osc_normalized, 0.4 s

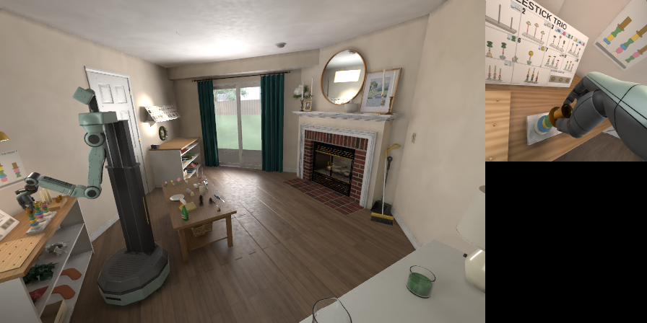R 319 -449 180, -1 -1 -100, -9 -100 1, 19, tips 20 30 148, 21 82 150, 8 53 84, -14 51 75. Base. Camera 1353 1292 853, -94 -16 -29, -15 99 -4

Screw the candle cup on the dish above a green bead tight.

[0.000, 0.000, 0.000, 0.000, 0.000, 0.000, 0.91, -0.123, 0.070, 0.003, 0.117, -0.067, 0.001, 0.000, 0.000, 0.000, 0.000, 0.000, 0.000, 0.000, 0.000, 0.000]
